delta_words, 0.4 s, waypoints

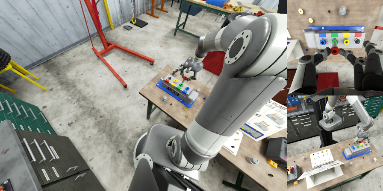R 327 577 486, -2 100 2, -71 -2 70, 21, tips 0 -24 175, 30 95 177, 0 21 177, -30 94 176. Base. Camera 820, 0 87 49, 100 0 0

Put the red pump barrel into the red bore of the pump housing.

R left 81 down 19 away 75 tipaway 0 close 14t500510497i500500500m500485495r500500500 B500500500
